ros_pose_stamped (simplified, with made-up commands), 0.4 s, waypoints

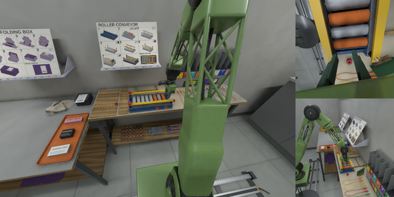R 640 -80 81, 2 3 -100, 99 14 2, 39. Base. Camera 23 182 627, 74 -11 -66, -15 -99 0
pose: {position: {x: 0.6404, y: -0.0800, z: 0.0805}, orientation: {x: -0.654, y: -0.756, z: -0.017, w: 0.004}}
gripper: {position: 0.0389}
base: {forward: 0.0000, left: 0.0000, turn_left: 0.000}

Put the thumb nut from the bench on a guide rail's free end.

pose: {position: {x: 0.6542, y: -0.1559, z: 0.0477}, orientation: {x: -0.505, y: -0.863, z: 0.000, w: -0.001}}
base: {forward: 0.0000, left: 0.0001, turn_left: 0.000}
